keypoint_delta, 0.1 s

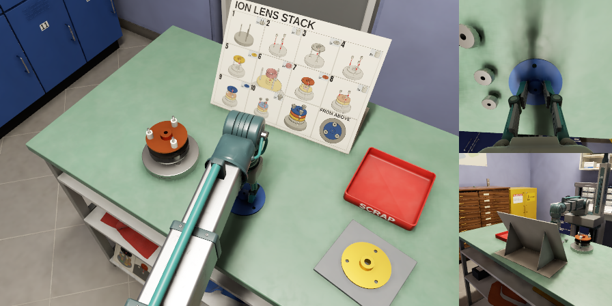R 12 824 530, 0 100 0, 90 0 -44, 29. Camera 845, -2 78 62, 100 3 0

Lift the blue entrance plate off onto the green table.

R500501500490500505510500495
